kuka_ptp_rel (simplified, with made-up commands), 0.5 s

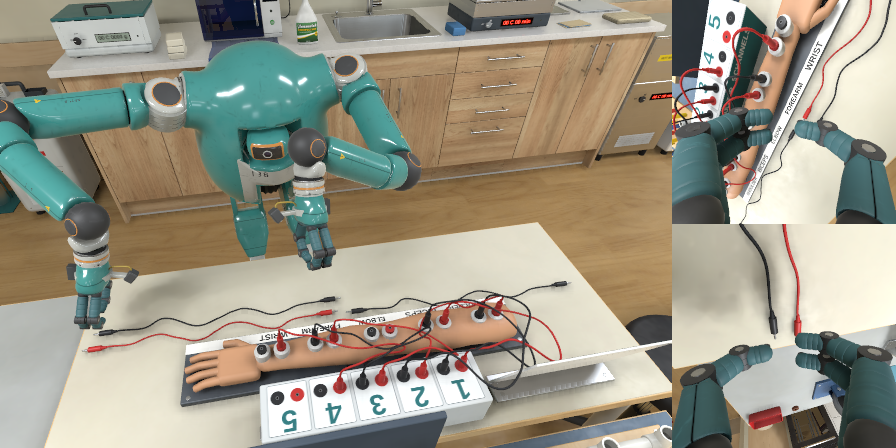R joints 76 100 -71 118 72 -70 55, 443 -455 64, 18 -26 -95, 97 -14 22, 22, tips 0 -20 129, 12 19 131, -12 19 131. L joints 85 25 -37 102 46 -109 79, 546 -6 178, 41 -12 -90, -90 -23 -38, 21, tips 0 19 129, 12 -19 130, -12 -19 130. Torso joints 425. Base. Camera 1084 -122 780, -71 22 -67, 31 95 -1

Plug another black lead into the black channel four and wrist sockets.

R: PTP_REL {A1 -0.05, A2 -0.08, A3 -0.04, A4 -0.03, A5 -0.05, A6 0.01, A7 0.03}
R: GRIP(21.8)
L: PTP_REL {A1 8.18, A2 6.69, A3 -27.52, A4 -3.78, A5 14.29, A6 7.27, A7 -2.77}
L: GRIP(21.7)
